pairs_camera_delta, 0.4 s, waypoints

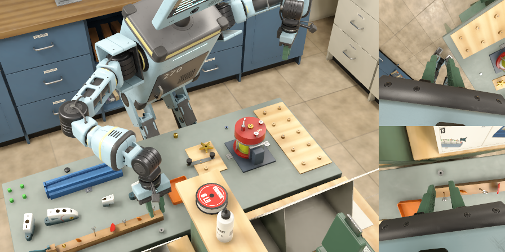R -107 277 1604, 11 81 58, -88 35 -33, 28. L 387 -286 1967, 2 70 71, -40 66 -64, 23. Base. Camera 1424, -2 -70 -71

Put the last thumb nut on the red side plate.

R: position x=+13 y=+67 z=+47 rotation rx=-0.3 ry=-0.2 rz=-0.3 | L: position x=+0 y=+0 z=+1 rotation rx=+0.1 ry=-0.1 rz=+0.0
